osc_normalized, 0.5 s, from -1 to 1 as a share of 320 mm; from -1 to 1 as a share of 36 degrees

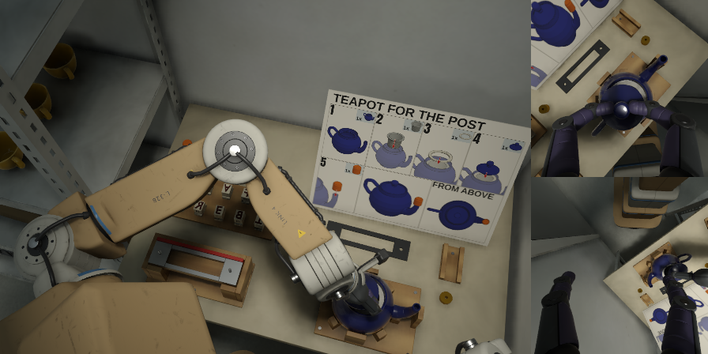R 369 -180 1125, 0 0 -100, 0 100 0, 126, tips 0 -74 146, 0 74 147. L 446 50 946, 42 -4 -91, -9 -100 0, 16, tips 0 19 130, 0 -14 131. Base. Camera 146 -128 1954, 24 42 -87, 83 -56 -4

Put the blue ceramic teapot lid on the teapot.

[0.001, -0.002, -0.001, 0.000, 0.000, 0.000, -1.00, 0.000, 0.000, 0.000, 0.000, 0.000, 0.000, 0.022, -0.023, -0.067, 0.000, 0.000, 0.000, 0.98, 0.000, 0.000, 0.000, 0.000, 0.000, 0.000, 0.000, 0.000, 0.000]
